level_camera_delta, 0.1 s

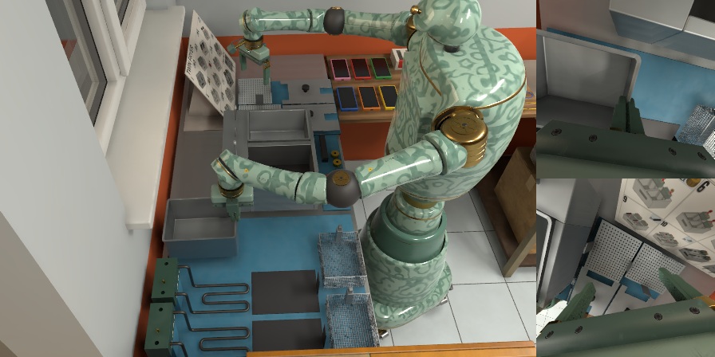R -58 1034 1418, 0 100 0, -68 0 73, 110. L -105 1092 820, 1 100 0, 100 -1 4, 3. Base. Camera 1226, -1 75 66, 100 1 0

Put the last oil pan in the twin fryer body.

R501500500 L500497500500500502497
